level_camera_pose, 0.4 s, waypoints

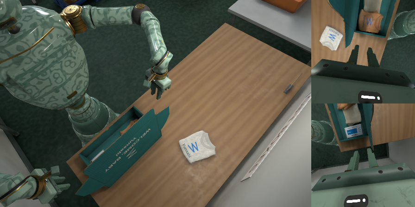R -414 777 102, 19 96 19, 71 0 -70, 25. L -67 795 485, -17 97 -19, -68 2 73, 26. Base. Camera 1128, -8 87 48, 100 9 0
R397694276519596519571500430025 L483699371483597481432502573026 B500500500

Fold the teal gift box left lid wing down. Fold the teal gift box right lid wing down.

R404701270518597518571499430025 L494701362482596480429501571026
